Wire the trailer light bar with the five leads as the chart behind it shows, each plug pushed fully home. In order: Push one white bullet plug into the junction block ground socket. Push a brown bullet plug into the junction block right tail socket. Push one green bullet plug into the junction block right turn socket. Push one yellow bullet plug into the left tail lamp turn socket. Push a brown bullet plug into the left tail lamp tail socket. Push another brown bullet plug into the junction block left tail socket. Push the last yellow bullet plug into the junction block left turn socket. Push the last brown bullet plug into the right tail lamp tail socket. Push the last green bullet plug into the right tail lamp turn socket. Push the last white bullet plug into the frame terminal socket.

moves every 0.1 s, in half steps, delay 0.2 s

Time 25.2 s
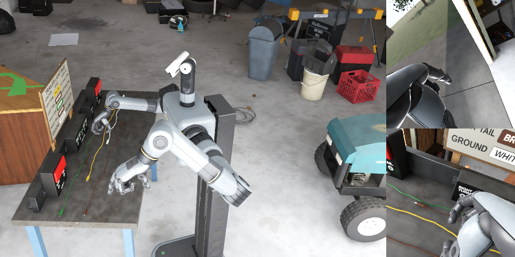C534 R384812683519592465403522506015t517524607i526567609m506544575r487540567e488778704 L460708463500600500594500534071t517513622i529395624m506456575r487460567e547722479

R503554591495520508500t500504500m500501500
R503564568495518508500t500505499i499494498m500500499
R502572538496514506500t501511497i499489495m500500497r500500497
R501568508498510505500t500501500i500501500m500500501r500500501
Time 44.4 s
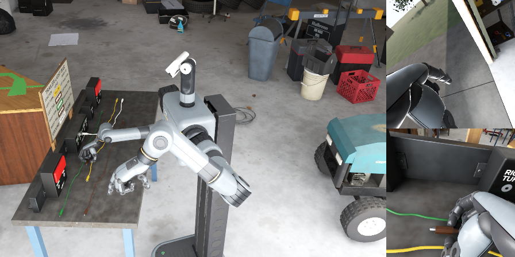C534 R364844656497589455405512530006t517531608i525562609m506543575r487541566e479795679 L460708463500600500594500534071t517513622i529395624m506456575r487460567e547722479

Rt500502500i500495500
Rt500503500i500500499
Rt501503498i500496498
Rt501507496i499492496m500500497r500500497
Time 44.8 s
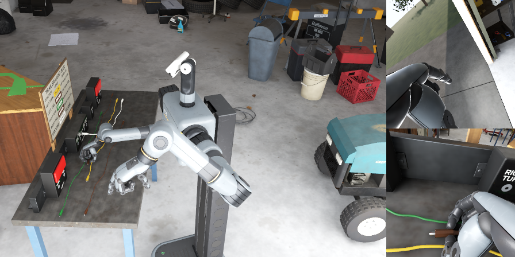C534 R364844656497589455405512530002t517532608i525557609m506543575r487541566e479795679 L460708463500600500594500534071t517513622i529395624m506456575r487460567e547722479

Rt501510495i499489495
Rm500500497r500500497
Rm500500497r500500497
Rt502510496m500500497r500500497
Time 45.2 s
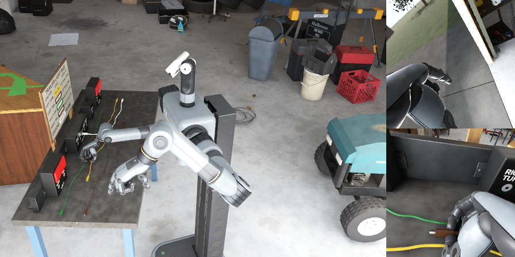C534 R364844656497589455405512530000t517533607i525555608m506544572r487541564e479795679 L460708463500600500594500534071t517513622i529395624m506456575r487460567e547722479

Rm500500497r500500497
R501502502i499491495m500500497r500500497
R501490502
R502476506499502498500t502511496m500500497r500501497
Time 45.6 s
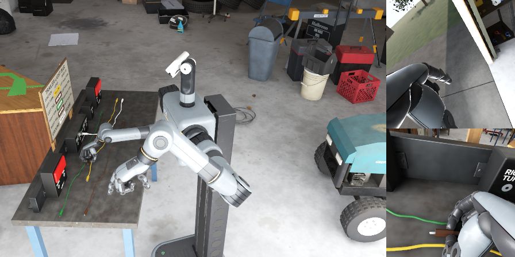C534 R364844656497589455405512530000t517533607i525555608m506544569r487541561e479795679 L460708463500600500594500534071t517513622i529395624m506456575r487460567e547722479

R505456519497512499500t501508497i499493497m500500497
R509440533496522500500t501505498i500495498
R513434544493530498500m500501498r500501499
R515436550491534499500t502506497
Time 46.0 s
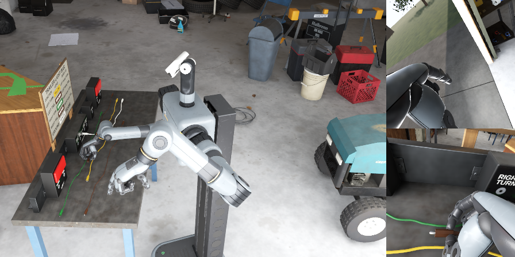C534 R365839658496589454407513533000t517533608i525555609m506544565r487542557e480795680 L460708463500600500594500534071t517513622i529395624m506456575r487460567e547722479

R517450554491536499500t502507497i500493496
R519466555493536498500t502508497
R519474555493536498500t502509496i499492495
R521478554493536498500t502510495i499491494
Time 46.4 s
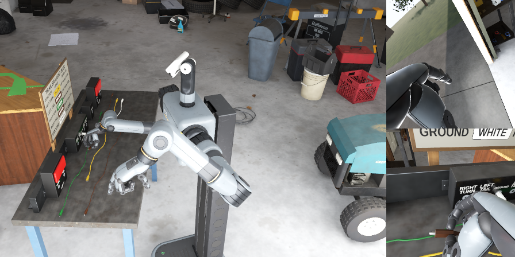C534 R367826668485586451418517554001t517533608i525555609m506545563r486543556e485795679 L460708463500600500594500534071t517513622i529395624m506456575r487460567e547722479

R522482556493536498500t502511495i499490494
R520484557493534498500t502510495i499491495
R517486555493534498500t502509496i499492496
R514490557491536499500t502507497i499493497
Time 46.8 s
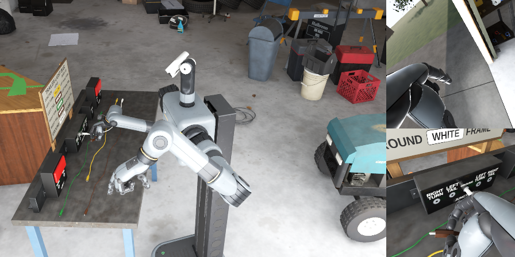C534 R371820680472583452436521574000t516533608i525555609m506545563r486543556e489796675 L460708463500600500594500534071t517513622i529395624m506456575r487460567e547722479

R507494562491536499500t502505498i500496498
R503500563493536498500e487500499
R500504566493536498500
R495506569493534498500
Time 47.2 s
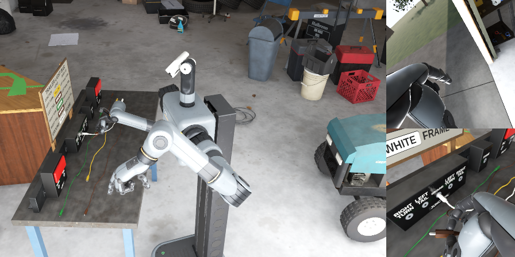C534 R374818693461580455457527586000t516533608i525555609m506545563r486543556e489797672 L460708463500600500594500534071t517513622i529395624m506456575r487460567e547722479

R489512571493536498500
R485516572493536498500
R483520573493536498500t501506497i499494497
R482522576493536498500t501507497i499493496
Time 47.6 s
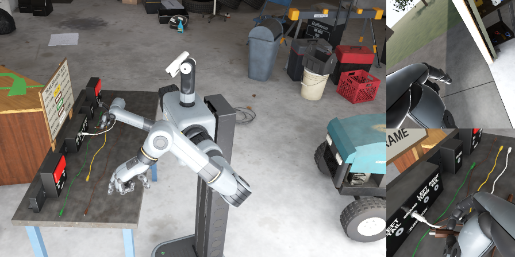C534 R372819709450578462482533593001t517533608i525555609m506545563r486543556e484798672 L460708463500600500594500534071t517513622i529395624m506456575r487460567e547722479

R480522574493536498500t502508496
R478526569495534498500t502509496i499492495e448488516
R468536549495530498500t502510495i499491494e449488511
R461544526496526500500t502511495
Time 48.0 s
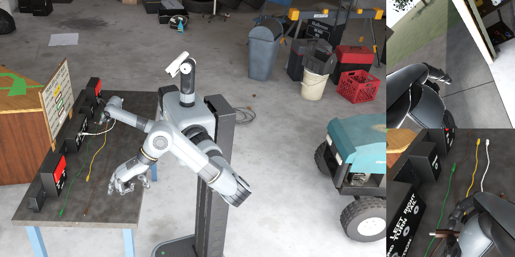C534 R368824725442577472508540592000t516533608i525555609m506545563r486543556e473797674 L460708463500600500594500534071t517513622i529395624m506456575r487460567e547722479

R460546507498520501500
R465540499500514500500
R480524497500508500500
Rt503509496i499492495
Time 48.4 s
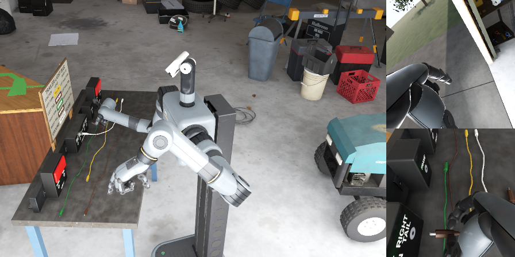C534 R360833733438576480525543587000t516533608i525555609m506545563r486543556e462794674 L460708463500600500594500534071t517513622i529395624m506456575r487460567e547722479

R500500500t503508497i500493496
Rt503505498i500496498
Rt502505498
R494500500
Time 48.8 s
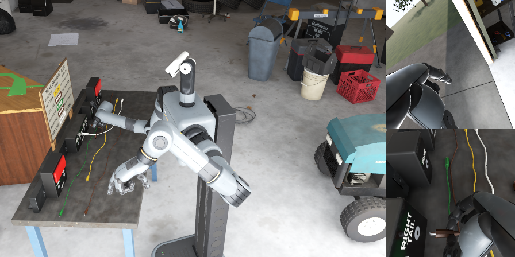C534 R357836733438576482529543585000t516533608i525555609m506545563r486543556e459794674 L460708463500600500594500534071t517513622i529395624m506456575r487460567e547722479

R488502503
R484500504
R484500504
R486500501
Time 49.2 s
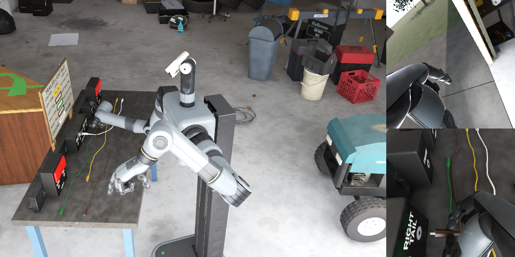C534 R356836733438576482529543586001t517533608i525555609m506545563r486543556e458793674 L460708463500600500594500534071t517513622i529395624m506456575r487460567e547722479

R487500501
R489500500499500498500
R491498499500500494500
R493492498500502485500i500495497
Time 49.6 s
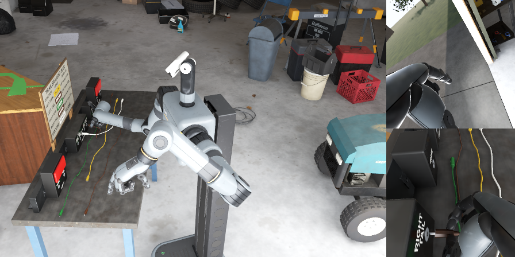C534 R353836734438576482529543585001t517533608i525555609m506545563r486543556e455792675 L460708463500600500594500534071t517513622i529395624m506456575r487460567e547722479

R490486497501502474500t502506498i499494497
R490484495500502468500t503507497i500493496
R488486496500502468500t503508497i499492496
R490492497500502478500t503509496i499491495
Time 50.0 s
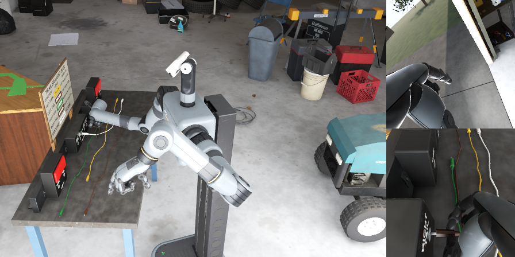C534 R352835734447583483534540585000t515533607i525555609m506545563r486543556e449789676 L460708463500600500594500534071t517513622i529395624m506456575r487460567e547722479

R491496499t503510496i499490494
hold
R494498500t504509496
hold
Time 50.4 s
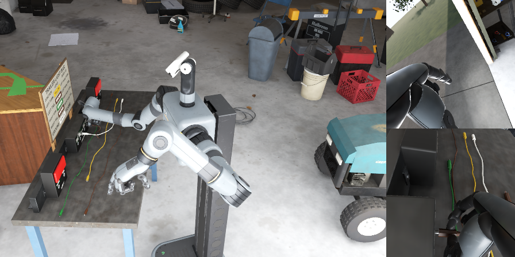C534 R352833733460590484542534584000t515534607i525556609m506545563r486543556e441784677 L460708463500600500594500534071t517513622i529395624m506456575r487460567e547722479

hold
hold
Rt505511495i499488493
R491498499t506517491i499483488m500500501
R490498497t506519490i498481487
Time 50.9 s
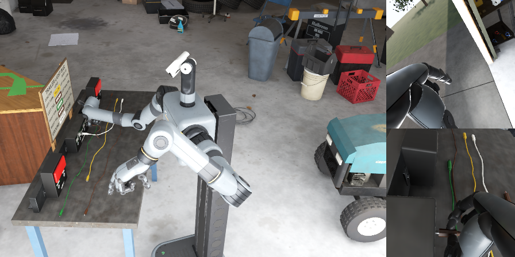C534 R352833733460590484541534585000t515534607i525555609m506545563r486543556e441783677 L460708463500600500594500534071t517513622i529395624m506456575r487460567e547722479

R490498495i499481486
R487498494t506519489m500500499
R485498495
R483496494
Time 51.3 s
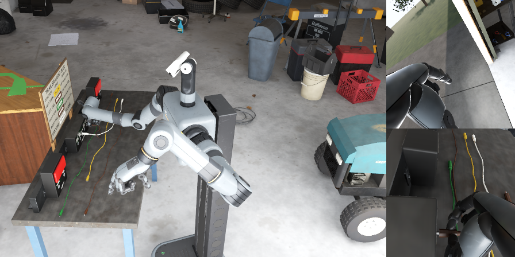C534 R351833733460590484541534585000t514535607i525555609m506545564r486543556e441783677 L460708463500600500594500534071t517513622i529395624m506456575r487460567e547722479

R480496493
R478496494
R478496494
R477494492 L495502498
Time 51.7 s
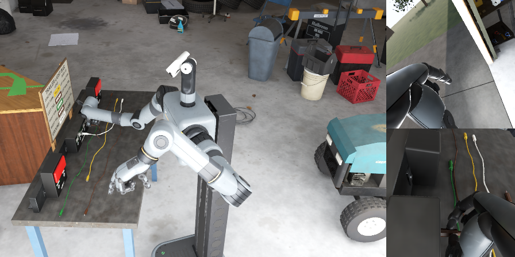C534 R350833733460590484542534584000t513536606i525555609m506545563r486543556e439782677 L460708463500600500594500534071t517513622i529395624m506456575r487460567e547722479

R477492490
R479498491 L497502497
R482502492
hold
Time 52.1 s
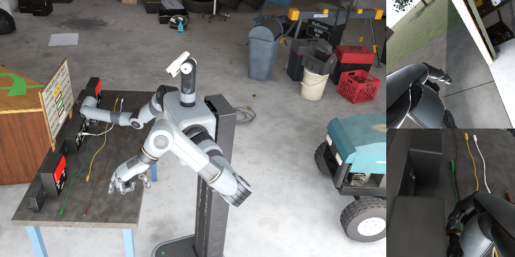C534 R349833733460590484543534584000t513537606i525556609m506545563r486543556e438781676 L460708463500600500594500534071t517513622i529395624m506456575r487460567e547722479

R484498491
hold
R484498493
hold
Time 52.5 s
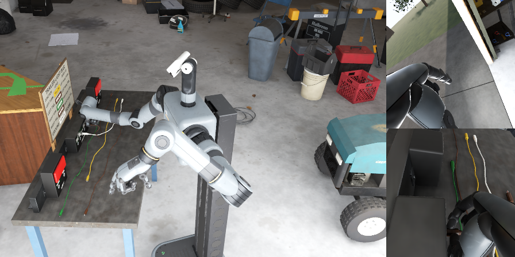C534 R349833733460590484542534584000t512537606i525556609m506545563r486543556e437781676 L461708463500600500594501534071t517513622i529395624m506456575r487460567e547722479

hold
R489500494 L493502498
R494500496t506513493i499484490
R499500498t502505498i499494497
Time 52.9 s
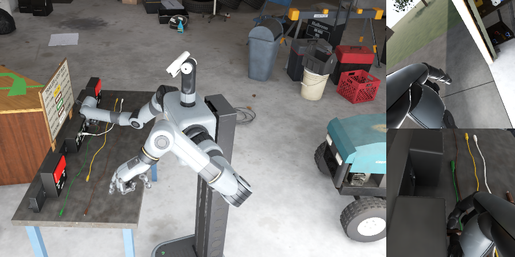C534 R349833733460590484542534584000t512537606i525556609m506545563r486543556e437781676 L461708463500600500594500534071t517513622i529395624m506456575r487460567e547722479

R504500499t500499500i500501500 L495502498
R502502499t500499500
R500502500t500498500i500501500
R501502502t500497500i500502500 L498500501
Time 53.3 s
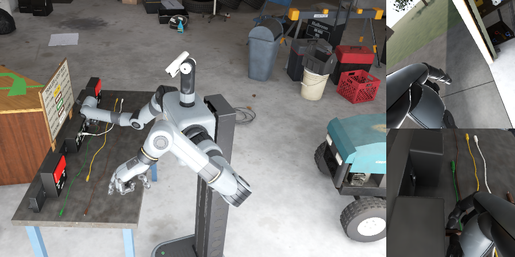C534 R349832733460590484541534585000t512536606i525558610m506545563r486543556e439782676 L460708463500600500594500534071t517513622i529395624m506456575r487460567e547722479

R503498503500498500500t501493501i501506500m500500502r500499502
R508484505499494503500t503493501i501507499m500500506r500499505
R517470504500490506500t503498501i500502499m500498507r500499505
R520464503499484509500t503497501i500503500m500499507r500499506
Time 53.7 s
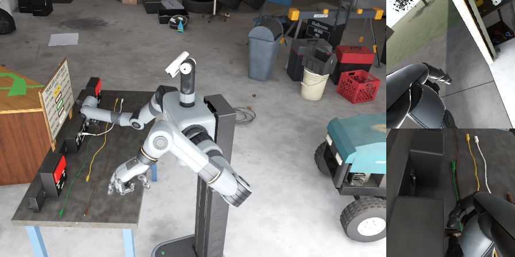C534 R349832733460590483540534585005t513531606i525562609m506545564r487542558e439782677 L460708463500600500594500534071t517513622i529395624m506456575r487460567e547722479

R524464501497480510500m500500506r500499505
R527460498497474514500t502498500i500502500r500499504e552522512
R530458488498470516500t501499500e560524511
R526462462499466513500m500500501r500500501 L502500499
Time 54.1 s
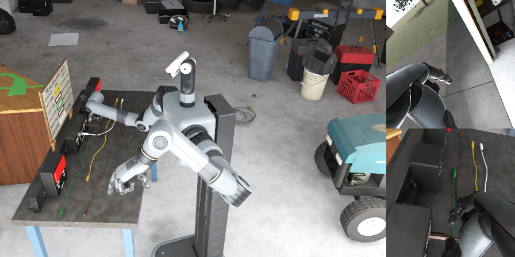C534 R354824734456587477526537589010t516528607i526566609m506543573r487540565e447786678 L460708463500600500594500534071t517513622i529395624m506456575r487460567e547722479

R524474435498466511500r500500501
R520486413501468508500
R515494400504472505500
R510500393503474503500
